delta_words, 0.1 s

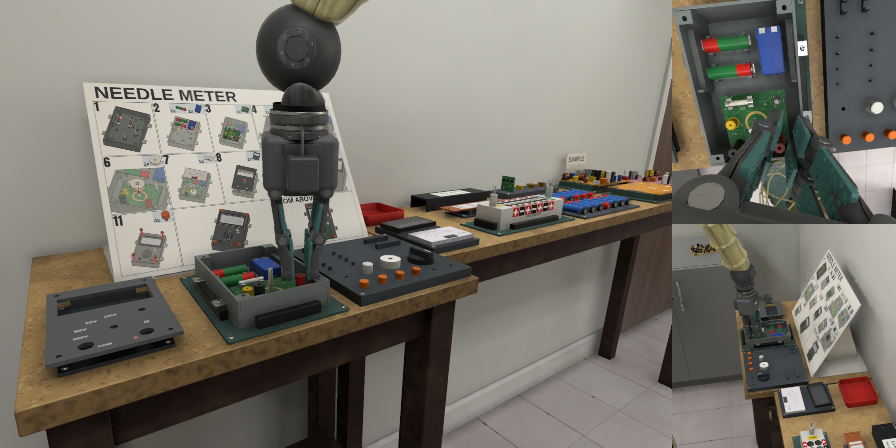R -41 172 485, -1 100 7, 98 0 17, 15. Camera 219, 0 26 97, 100 -2 0

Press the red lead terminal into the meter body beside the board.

R left 1 up 10 tipaway 0
